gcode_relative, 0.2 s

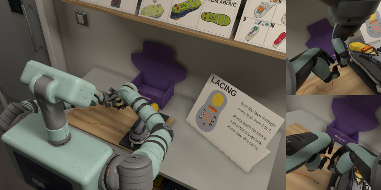R 527 119 130, -18 33 -93, 98 -5 -21, 0, tips 15 32 90, 16 45 91, 6 37 56. L 532 136 132, 23 -40 -89, -97 0 -25, 3, tips 14 -28 90, 15 -51 92, 5 -36 62. Base. Camera -366 -492 1150, 66 37 -65, 49 -87 0

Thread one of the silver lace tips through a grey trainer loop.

T2 G91 G1 X-0.6 Y6.7 Z7.4 A0.0 B0.0 C0.0 S3.3
